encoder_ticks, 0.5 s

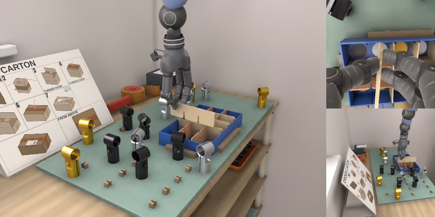R joints -40 137 -57 117 10 10 -67, 255 -799 136, -10 -1 -100, -99 -4 10, 0, tips 0 -11 176, 15 9 177, -15 8 177. Torso joints 876. Base. Camera 949 -264 470, -70 -60 -38, -65 76 -1
1596,3605,1395,3379,2160,2161,1288,0,0,-11,176,15,9,177,-15,8,177,876,0,0,2048

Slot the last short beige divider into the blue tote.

1610,3590,1442,3383,2098,2144,1250,0,0,12,163,15,-9,168,-15,-10,168,876,0,0,2048
